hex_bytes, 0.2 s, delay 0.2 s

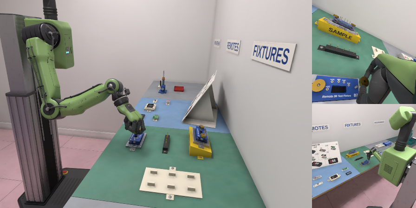R -80 412 820, -1 100 0, 82 1 -58, 10, tips 18 29 107, 18 63 108, 7 44 66, -10 41 59. Base. Camera 475, 1 31 95, 100 -4 0

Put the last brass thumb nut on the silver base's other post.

8167F889D8008007AAEE4800800800800800800800800800800800800800800800
